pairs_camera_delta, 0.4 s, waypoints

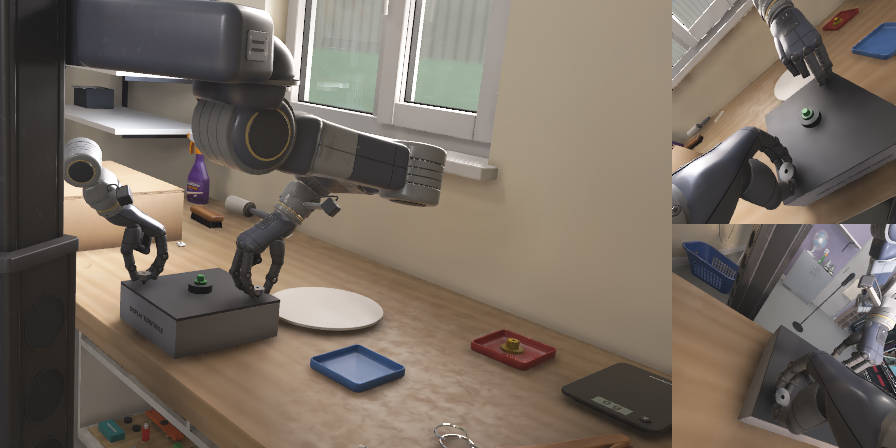R -142 116 1328, -10 97 23, -85 4 -52, 18, tips 15 30 124, 23 62 125, 5 64 125, -10 43 56, -22 42 51. L -356 90 1341, -9 97 23, -73 9 -68, 18, tips 15 -31 124, 23 -64 125, 6 -63 125, -10 -43 56, -22 -42 51. Base. Camera 523, 9 -97 -23

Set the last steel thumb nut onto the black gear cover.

R: position x=+0 y=+1 z=+0 rotation rx=-0.5 ry=+4.8 rz=+1.2 grip=-15 thumb thumb_x=-1 thumb_y=+19 thumb_z=-6 index index_x=-1 index_y=-7 index_z=-2 middle middle_x=+0 middle_y=-13 middle_z=-5 ring ring_x=+0 ring_y=-1 ring_z=+0 little little_x=+1 little_y=+0 little_z=+0 | L: position x=+0 y=+4 z=+1 rotation rx=-0.5 ry=+4.8 rz=+1.1 grip=-15 thumb thumb_x=+1 thumb_y=-20 thumb_z=-6 index index_x=-1 index_y=+11 index_z=-3 middle middle_x=-1 middle_y=+9 middle_z=-4 ring ring_x=+0 ring_y=+1 ring_z=+0 little little_x=+0 little_y=+0 little_z=+0 | base forward=+0 left=+0 turn_left=+0.0
